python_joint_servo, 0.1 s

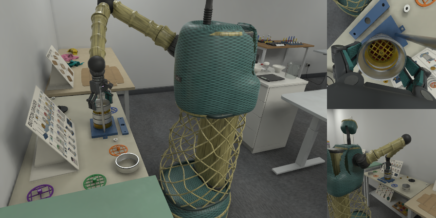R joints 126 37 41 124 103 55 -46, 597 -154 147, -1 0 -100, 89 45 0, 102. Torso joints 631. Base. Camera 812 995 698, -42 -79 -45, -89 45 4
arm.servo_j([2.195, 0.654, 0.721, 2.167, 1.792, 0.964, -0.808])
arm.gripper.move(0.102)
torso.move(0.631)
base.move(0.000, 0.000, 0.000)

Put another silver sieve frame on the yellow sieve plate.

arm.servo_j([2.175, 0.648, 0.712, 2.164, 1.767, 0.946, -0.804])
arm.gripper.move(0.093)
